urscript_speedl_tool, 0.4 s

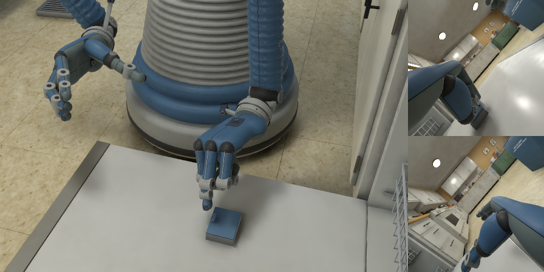R -235 598 898, 59 10 -80, -80 -9 -60, 154, tips 26 -17 196, 37 167 199, 7 168 200, -22 168 194. L 10 797 726, -15 74 -65, 56 61 56, 0, tips 37 -70 129, 32 -77 198, 10 -70 120, -18 -64 107. Camera 857, 0 64 77, 100 0 0

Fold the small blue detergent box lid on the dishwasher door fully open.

speedl(in_tool([0.000, 0.000, 0.000, 0.00, 0.00, 0.00]), a=5) # right
rq_move(0) # right
set_thumb([0.000, 0.000, 0.000]) # right
set_index([0.000, 0.000, 0.000]) # right
set_middle([0.000, 0.000, 0.000]) # right
set_ring([0.000, 0.000, 0.000]) # right
speedl(in_tool([0.015, 0.026, 0.044, -0.01, -0.01, 0.00]), a=5) # left
rq_move(255) # left
set_thumb([0.000, 0.000, 0.000]) # left
set_index([0.000, 0.000, 0.000]) # left
set_middle([0.000, 0.000, 0.000]) # left
set_ring([0.000, 0.000, 0.000]) # left
